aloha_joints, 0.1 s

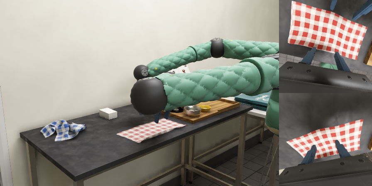R joints 94 -7 -104 71 -70 78 -102, 712 344 84, -21 3 -98, -6 -100 -2, 62. L joints 81 78 -92 135 68 -75 64, 576 364 84, 25 -2 -97, 5 -100 4, 62. Torso joints 677. Base. Camera -408 1362 583, 73 -63 -25, -66 -75 -1
[1.408, 1.356, -1.599, 2.359, 1.189, -1.312, 1.110, 0.56, 1.634, -0.130, -1.820, 1.241, -1.217, 1.362, -1.778, 0.56, 0.677, 0.000, 0.000, 0.000]

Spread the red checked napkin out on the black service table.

[1.410, 1.325, -1.602, 2.362, 1.187, -1.354, 1.081, 0.56, 1.620, -0.161, -1.814, 1.185, -1.198, 1.412, -1.857, 0.56, 0.677, 0.000, 0.000, 0.000]
